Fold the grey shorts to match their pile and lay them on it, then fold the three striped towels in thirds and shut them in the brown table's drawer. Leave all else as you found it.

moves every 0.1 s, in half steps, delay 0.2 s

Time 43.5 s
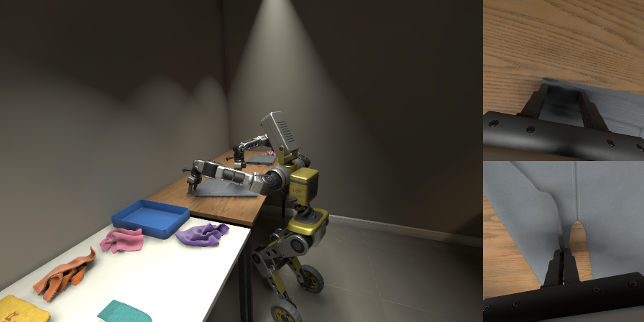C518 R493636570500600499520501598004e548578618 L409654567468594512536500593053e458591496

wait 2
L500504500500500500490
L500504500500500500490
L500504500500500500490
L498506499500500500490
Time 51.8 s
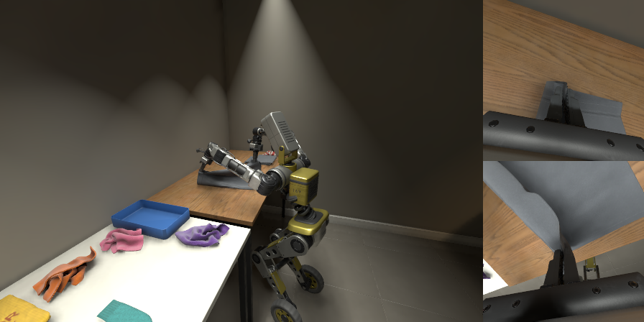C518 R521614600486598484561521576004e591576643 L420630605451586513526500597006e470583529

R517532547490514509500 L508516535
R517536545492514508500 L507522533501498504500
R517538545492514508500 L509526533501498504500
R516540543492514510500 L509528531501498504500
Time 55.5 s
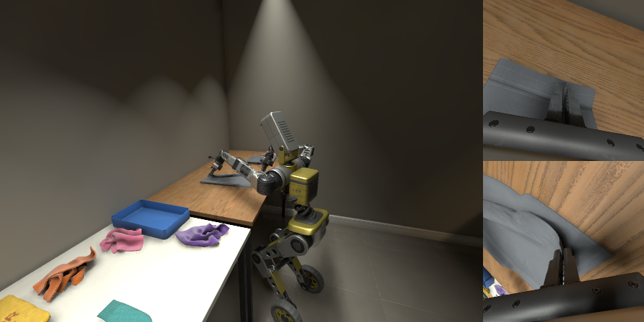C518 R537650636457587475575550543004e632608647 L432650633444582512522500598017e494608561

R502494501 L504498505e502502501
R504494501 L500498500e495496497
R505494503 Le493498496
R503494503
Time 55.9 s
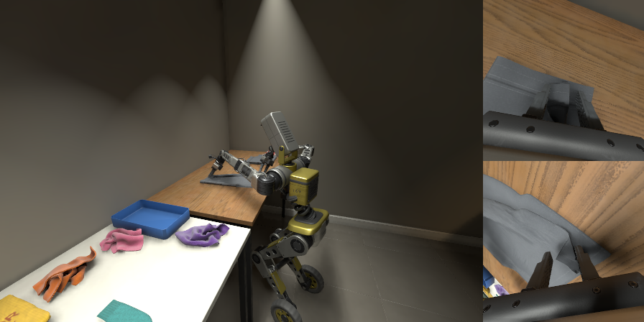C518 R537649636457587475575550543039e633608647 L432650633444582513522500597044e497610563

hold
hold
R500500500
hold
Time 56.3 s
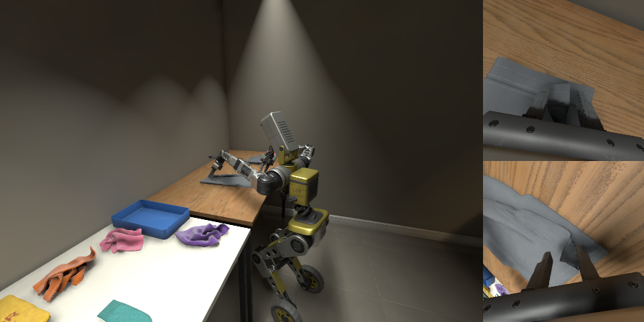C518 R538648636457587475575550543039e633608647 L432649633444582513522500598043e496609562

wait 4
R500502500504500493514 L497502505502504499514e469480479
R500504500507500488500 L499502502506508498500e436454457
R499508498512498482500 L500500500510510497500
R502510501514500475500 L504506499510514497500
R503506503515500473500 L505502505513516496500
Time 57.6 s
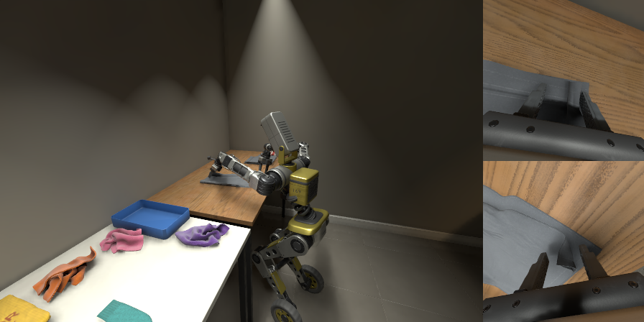C518 R540651637481598489584522549053e622602651 L433650635451581533540487591058e478598548

R537502521506500490500 L516498543513524496500
R537502521504500493500 L517498545512522497500
R534502520503500495500 L516500543510520497500
R534500518 L516500543508516498500
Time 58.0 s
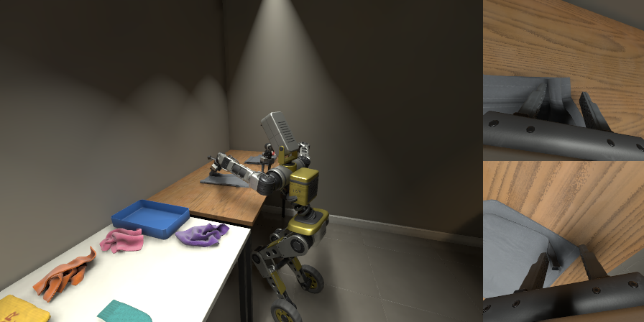C518 R546651641487599492586515550053e624603650 L436650643459578547553478582058e477600547

R532498518 L514498544508516498500
R530500519 L515500537508516498500
R526500518 L511500526508514500500
R521494515500496500500 L510494514506510498500
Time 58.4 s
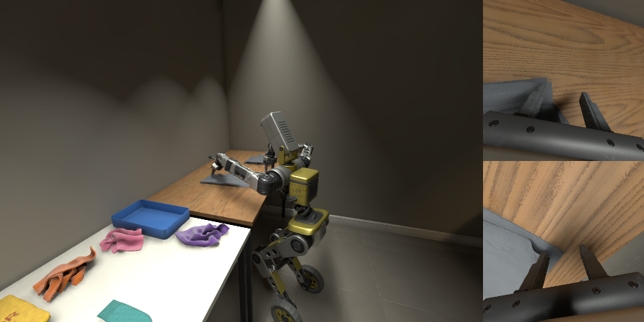C518 R553651645489599493586513550053e630605648 L440649652468576557563472573058e482606553

R516484512500494500500 L509486504501506498500
R511474511500494500500 L516476498499504498500
R511464509500494500500 L521466494
R508460506500494500500 L521464492500502500500
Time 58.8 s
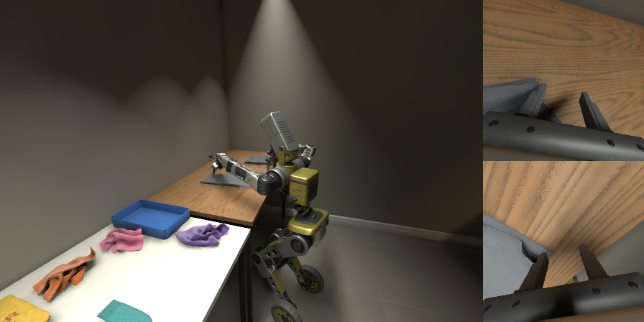C518 R558649648489599493584513552053e635607646 L442647655473575561567470567057e484607554

R505462505500494500500 L521466494498504499500
R501464502500492500500 L519468493495502497500
R501466502500490500500 L516470491495498495500
R500466500500490500500e492480500 L515474487493498496500
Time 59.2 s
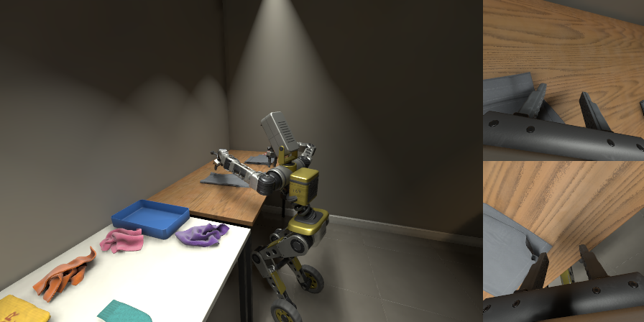C518 R559641649489599492582514556053e635606646 L447640653475575561569470566057e481601551

R500466500499490498500e492484502 L513474486491498496500
R500466500499490498500e490486503 L512474484493498496500
R500468500500490500500 L512474482493498496500
R500466500500490500500 L509474479492498494500
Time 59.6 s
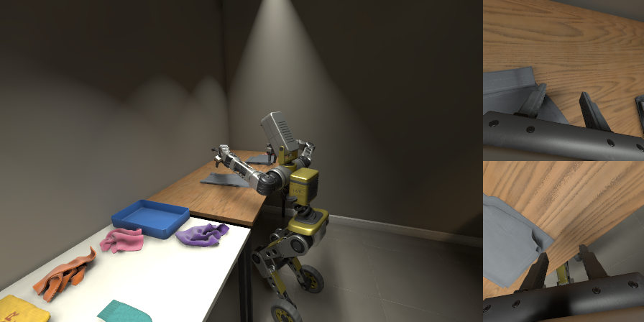C518 R559633649490599491577513563053e633603646 L450633650476579556567472569057e482597550

R500464500500490500500 L509472479493496496500
R500464500500488500500 L506474478493496496500
R500466500500488500500 L508474475493498496500
R500466500500490500500 L507476473493498496500
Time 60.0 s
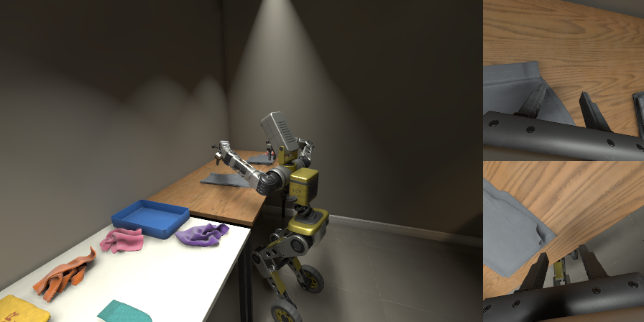C518 R559625649491599490572513568053e631600647 L452628646477583551564473572057e482592549

R500466500500490500500 L505476474491498496500
R500472500500492500500 L502480479493498496500
R498480501500494500500 L502486485495498497500
R500490500
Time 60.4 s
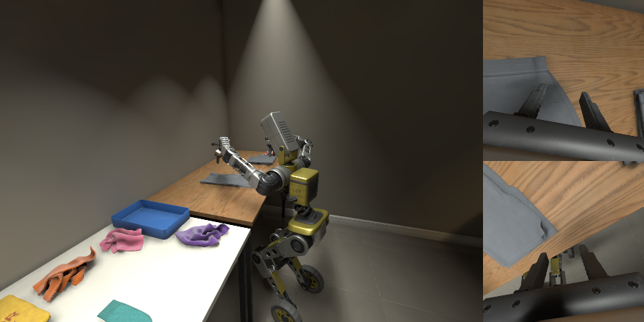C518 R559618649491599490566514574053e628597647 L453622640479587545562476575057e481588547

L501498498
R500500500
hold
R498500501500500500511 L499502498500500500506
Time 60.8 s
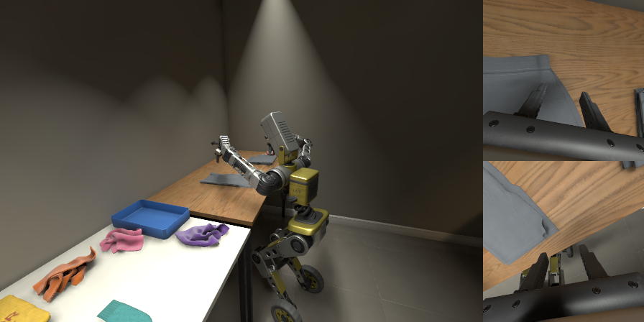C518 R559616649491599489565514575053e627596647 L454621639480588544561477575057e481587546

R494500502502504499500 L499502490498494499500
R488500501501508498500 L500500479496484495500
R480502501501512496500 L504498468494476493500
R472502504501516496500 L505498457492470492500
R470502504501516496500 L506500455491468490500
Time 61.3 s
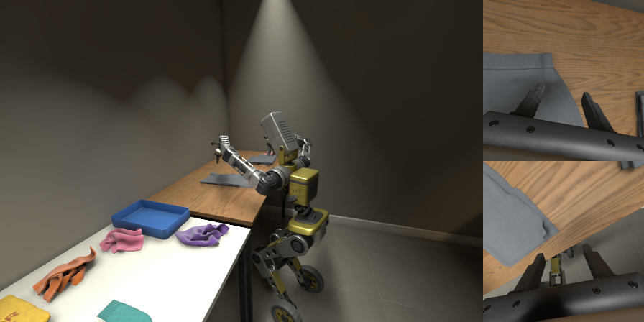C518 R558616650492599490568512573064e624594648 L454621636478589540555477581063e480585543

R470502504501516496500 L506500455491466490500
R469502502501516496500 L509500456491466490500
R469502500501516496500 L509500456491466490500
R469502500501518496500 L511500456489466491500e503480489
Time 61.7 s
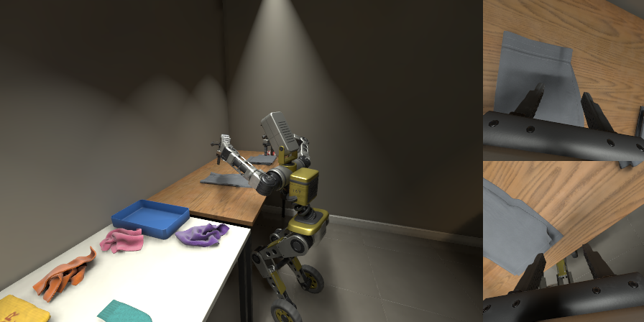C518 R552616651495599492575510565064e620592649 L455621627476592530535479591063e479582540

R467502501501518496500 L512500459489468491500
R466502499501516496500 L514500461491468490500
R466504499501516496500e472484497 L512502461491466490500
R466504499501516496500 L515500463491466490500
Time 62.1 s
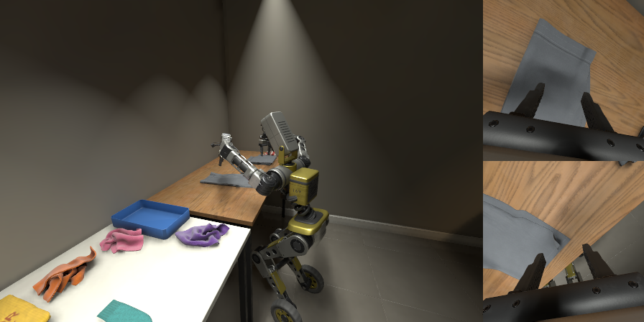C518 R544617651497600493584506553064e611589650 L457621617477596516506485599063e478577536

R466502497501516496500 L517500464491468490500
R465504495501516496500 L516500467489468491500
R464504497501516496500 L518500468489466491500
R464506497499518496500 L521500471493466491500
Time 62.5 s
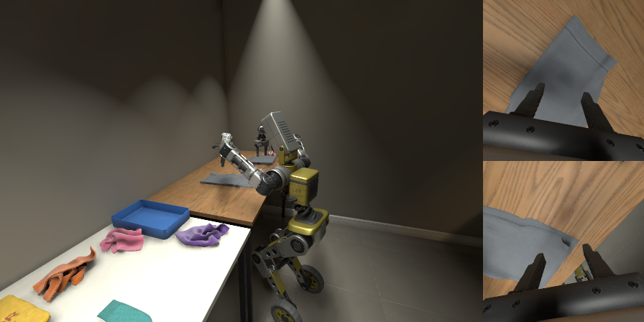C518 R537617650500600493590503544064e605586649 L460621609481598505482491598063e478576535

R463506496499520498500 L520502474497468490500
R463510494498520499500 L520504476504468491500
R461514494496522499500 L523508477508466492500
R461518492496524499500 L523514479509466489500
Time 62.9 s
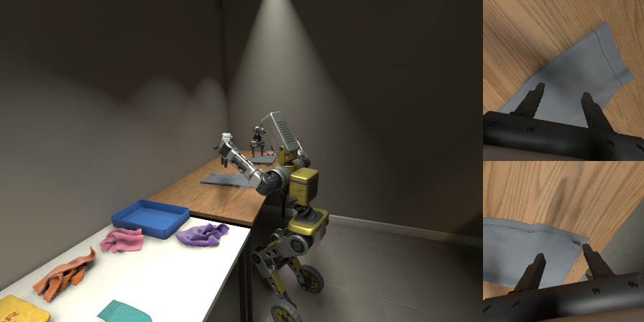C518 R529619650502600493595500531064e597585648 L464621603488599496458498591063e478575534

R458522491496524501500 L523520479509468489500e483492461
R458526489494522502500 L524524481510468491500
R457530487494522500500 L524526481510466491500
R455534488494524500500 L524530481512466490500
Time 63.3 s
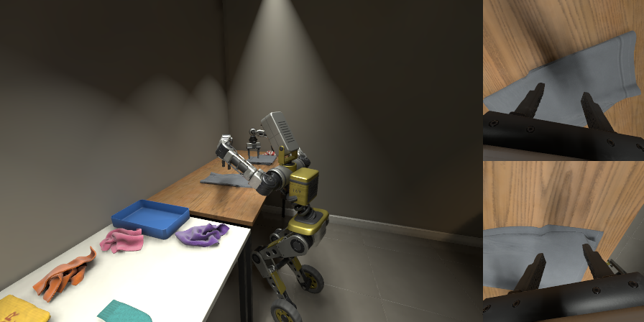C518 R520622648501599489599500514064e590585648 L469624598496600500436497577063e474573525

R455536488494524502500 L524534481512468490500
R456538485496522501500 L527536484510468491500
R455540486496522499500 L527536486510466491500
R452542484494524500500e462510490 L525538487510466491500
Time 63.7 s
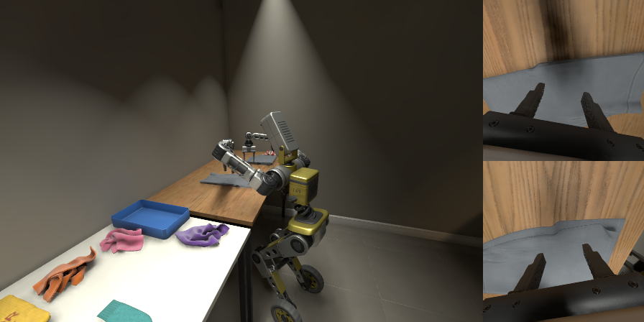C518 R510631645498599484600501494064e580588647 L475632593502600510417496556063e469574515

R455542486494524502500 L523538487510468491500
R463534487496518501500 L522532490509474493500
R473524491498512501500 L517524493507482494500
R486512495 L507512496503490497500
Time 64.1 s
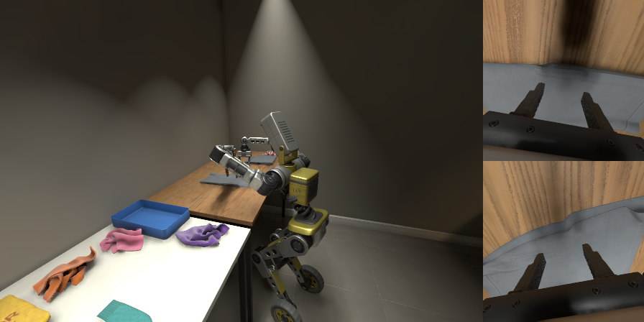C518 R500639642496598481598500478064e574591645 L480639590505598517407498536063e467574511

R496504499500502500500
R500500500
L500500500
hold
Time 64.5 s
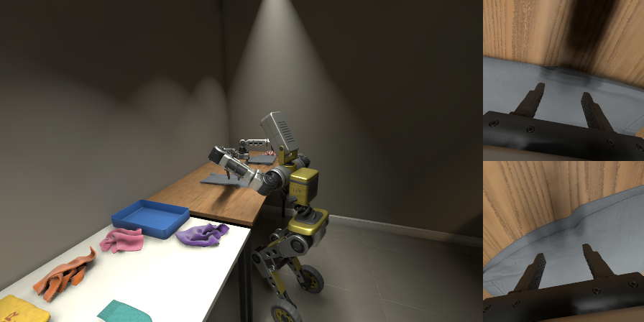C518 R497642641495598480596500473064e571592645 L482642589505598520404500527063e467575509

R500506500 L502506501
R501514496 L503514503e502498508
R500522494 L502522506
R500526494 L504526507
R500530492 L504528505499500498500
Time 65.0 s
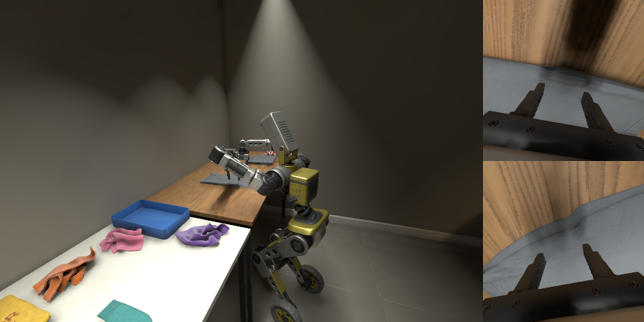C518 R497644641495598480596500473064e572593645 L482644590505598520404500527063e467575509

R500528492 L504526505
R500522494 L502522506
R501518496499500502500 L501516504
L501508504
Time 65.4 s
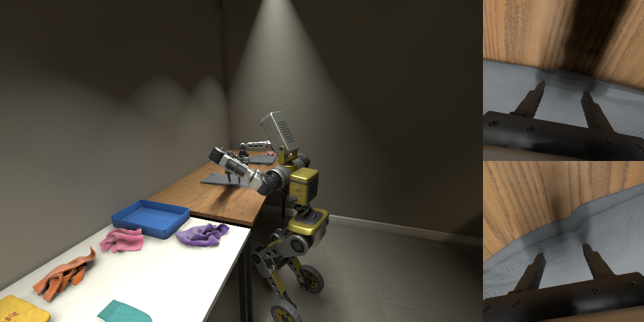C518 R497650639495598480596500473064e572595646 L483650591506598520404501527063e466577512

R499502498500500500500
L500500500
hold
hold
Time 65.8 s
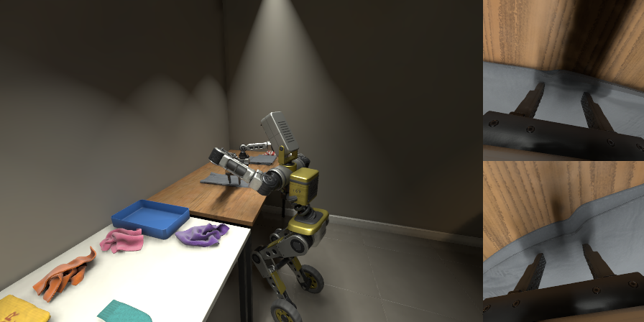C518 R497652638494598480596500473064e572596646 L484652592506598520404500527063e466578513

R500502500 L500502500
R500506500 L500504500
R500510500 L500504500
R500510500 L500504500
R500508500 L500504500
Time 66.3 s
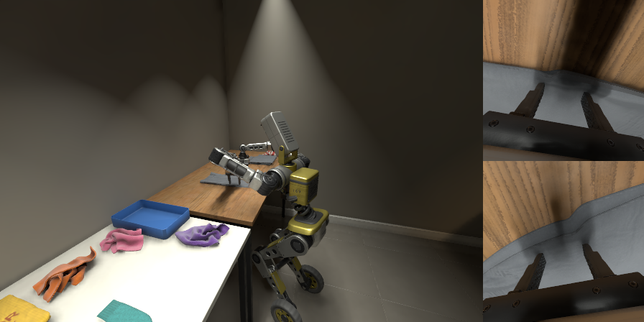C518 R497653638494598480596500473064e572596646 L483652592506598520404500527063e466578513

R500508500 L500504500
R500508500 L500504500
R501508502
L500502500
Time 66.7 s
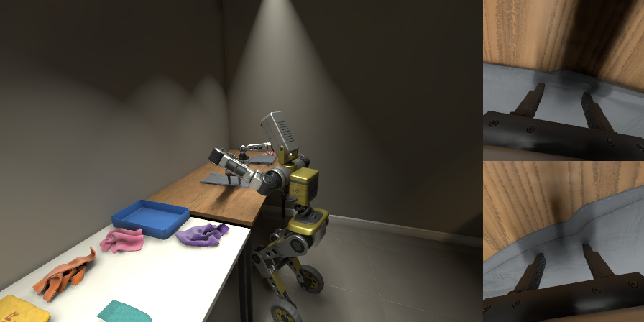C518 R497654638494598480596500473064e572597646 L483653592506598520404500527063e466578513

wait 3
R500508500 L500502500
hold
L500504500
R500510500 L500504500
L500504500
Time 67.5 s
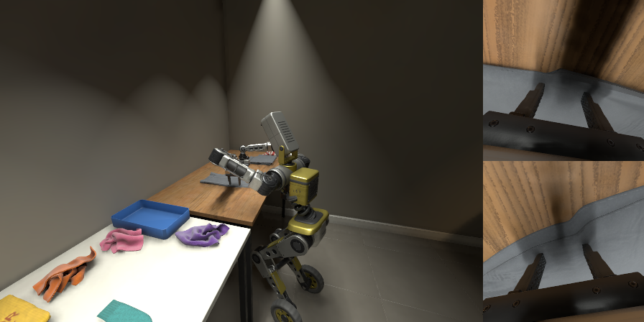C518 R497654638494598480596500473064e572597646 L484654592506598520404500527064e466578513

L500504500
hold
L500504500
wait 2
R500510500500500500490 L500506500500502500490
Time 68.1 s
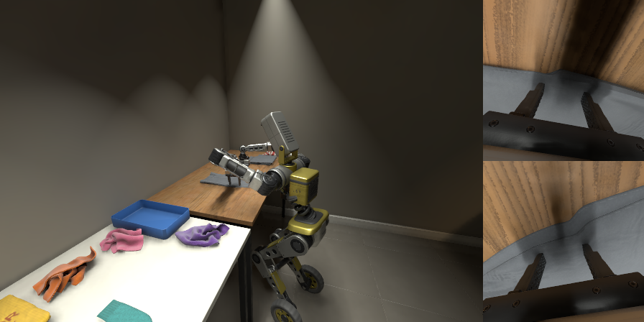C518 R497654638494598480596500473064e572597646 L484654592506598520404500527064e466579513

R500510500500500500490 L500506500500502500490
R500510500500500500490 L500504500498500499490
R501510502499500498490 L500506500498500499490
R501508502499500498490 L501506502500500500490
R500510500500500500490 L500506500500500500490
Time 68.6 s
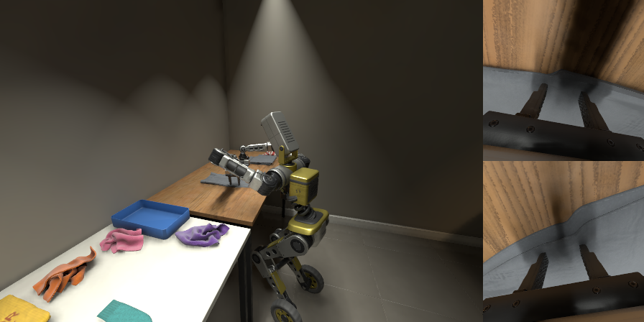C518 R497654638494598480596501473054e572597646 L484654592506598520404500528045e466579514

R502510499500500500490 L500506500500500500490
R502510501500500500490 L500506500499500498490
R501510502499500498490 L500506500499500498490
R501510502499500498490 L498506501498500501490
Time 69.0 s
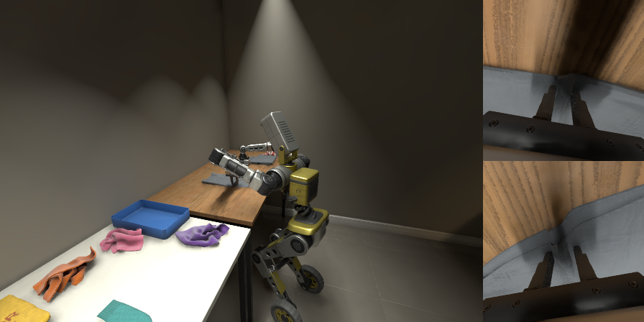C518 R497654638494598480596501473035e572597646 L484654592506598520404500528026e466579514

R501510502500500500490 L498508501498500501491
R502510499500500500491 L498508501500500500492
R502510499499500498491 L498506501500500500494
R502512501499500498493 L498508501500500500494
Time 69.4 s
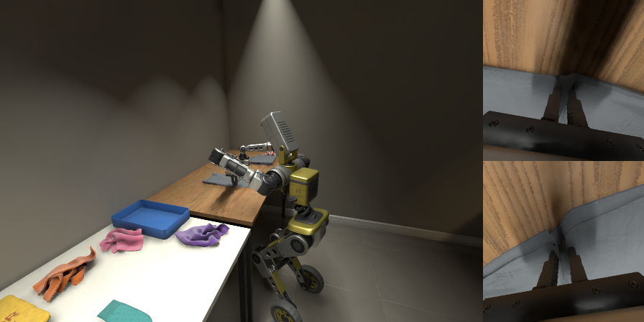C518 R497654638493598480596501473018e572598647 L484654592506598520404500528013e466579514

R502512501499500498493 L500508500500500500494
R502512501501500496494 L500506500498500501494
R504512501501500496494 L498508501498500499494
R504514501499500498495
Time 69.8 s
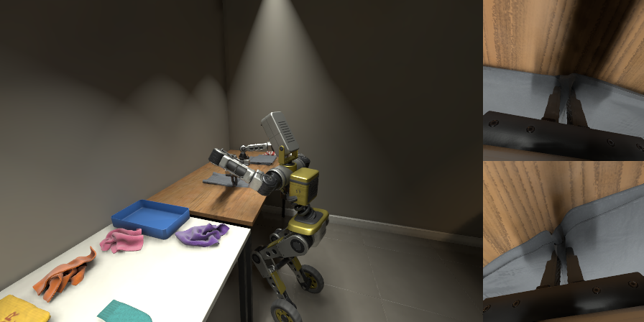C518 R496654638492598480596502473011e572597647 L484654592506598521404500528011e466579513

R504514501499500498495 L498506501500500500500
R504512501499500496495
L500508500
hold
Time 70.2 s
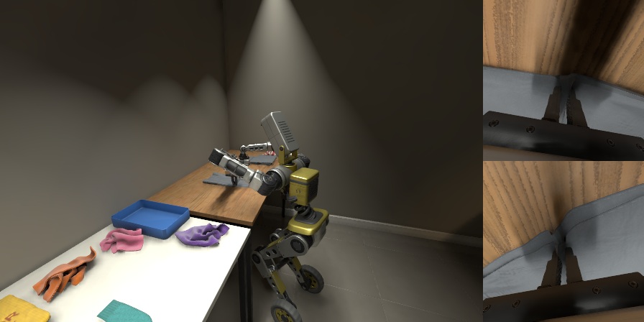C518 R496654638492598480596502472009e573597647 L484654592506598520404500528011e466579514

hold
hold
L498506501
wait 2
R502510501 L500504500
R502500501e498492499 L500494500e498490501
R504486501e498476501 L498480501e498476501
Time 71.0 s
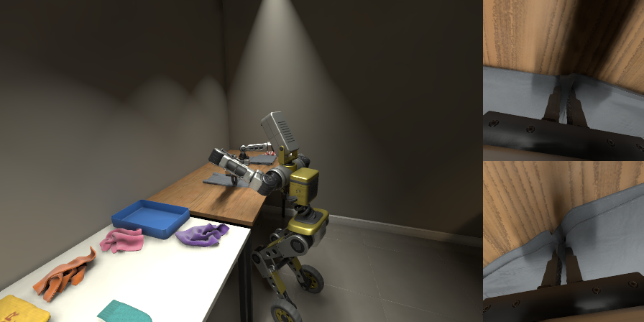C518 R496654638493598480596501472009e572597647 L484654592506598520404500528011e466579514

R504470501e500464500 L498464501e500462500
R502454499e500458500 L500452500e501456498
R500448500e499454498 L500448500500500500495e501454498
R500454500e499456498 L500454500500500500495e499458498
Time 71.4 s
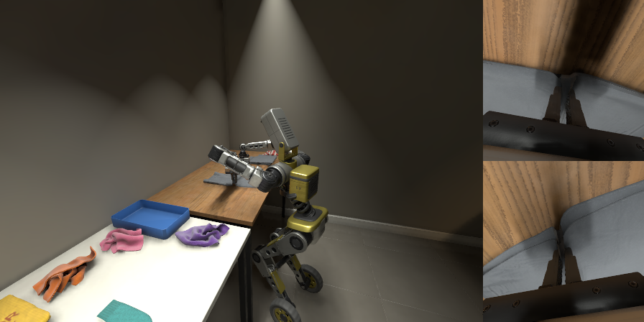C518 R497649638494598480596500472007e572593647 L484648592506598520404500528010e465574514

R500460500e500460500 L500460500500500500495e500460500
R500460500e500462500 L499462498e500460500
R500460500e500460500 L499460498e500460500
R501462502e500460500 L500460500e500460500
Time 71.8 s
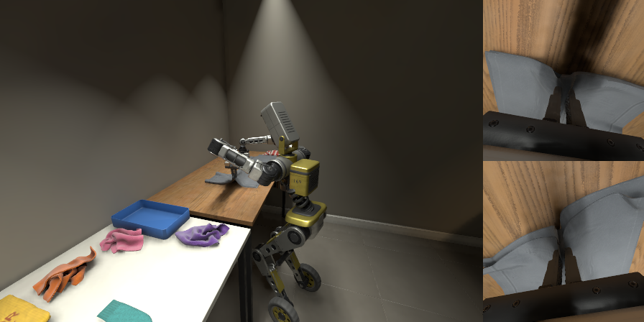C518 R497638638494598480596500472007e572581646 L484637592506598520404500528010e466562513

R501462502e500460500 L500462500e501462502
R500460500e500462500 L500462500e501462502
R500460500e500462500 L500462500e500462500
R500462500e500462500 L500462500e500462500
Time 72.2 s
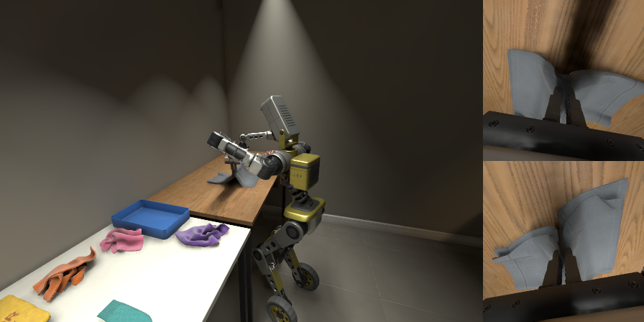C518 R497630638494598480596500472007e572574646 L484630592506598520404500528010e466556513

R500464500e500462500 L500464500e500462500
R500470500e498466501 L499472498e499464502
R500482500e498476501 L499484498e499474502
Le499490502
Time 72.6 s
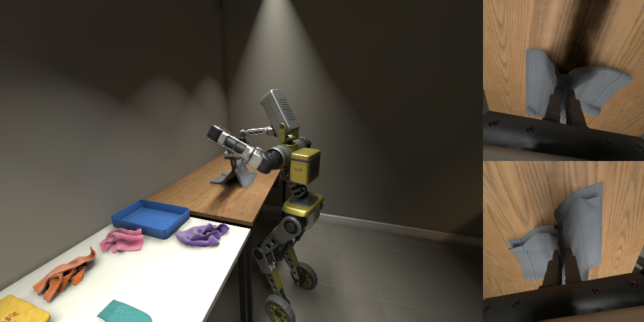C518 R497622638494598480596500472007e572566646 L483621592506598520404500528010e466547513

hold
hold
hold
hold
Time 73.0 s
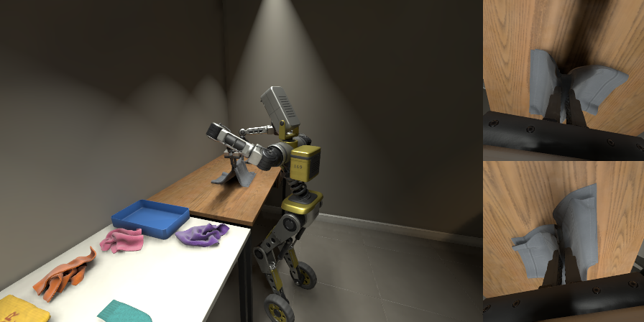C518 R497621638494598480596500472007e572563647 L483620592506598520404500528010e465544514

L500498500
hold
R500492500 L500490500
R500478500501500502500 L500478500501500502500
R500460500502500506500 L500460500502500506500
R500442500502500508500 L501444498500500508500
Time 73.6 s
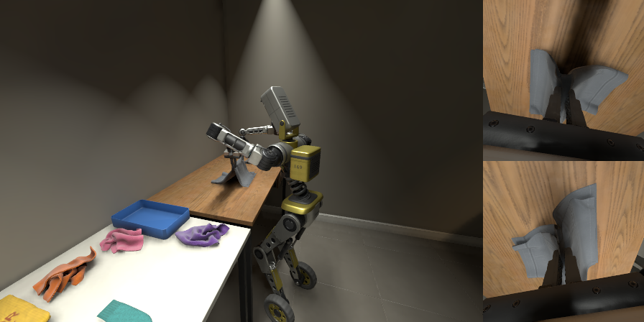C518 R497620638494598480596500472007e572563647 L483620592506598520404500528010e466544514

R502434499502500508500 L501436498500500508500
R502434499502500508500 L502436499502500508500
R504436499502502508500 L502438499502502508500
R504438499502502508500 L501440498502502508500
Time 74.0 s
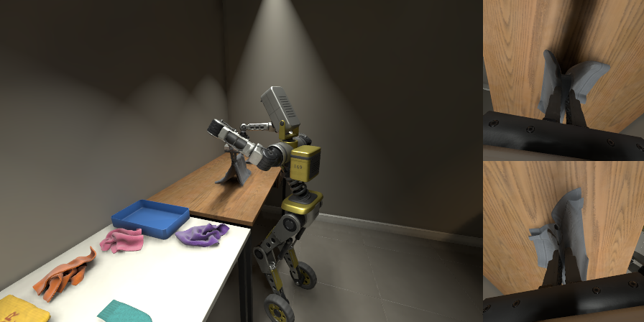C518 R497607638488598482596506472007e576557646 L484607592500598521404494528010e469537511

R506440498504502507500 L501442498503500510500
R506442498505502509500 L502444499503502510500e522470490
R507444496503506512500 L503444497503506512500
R512446492504510513500e533472499 L503446495504510513500
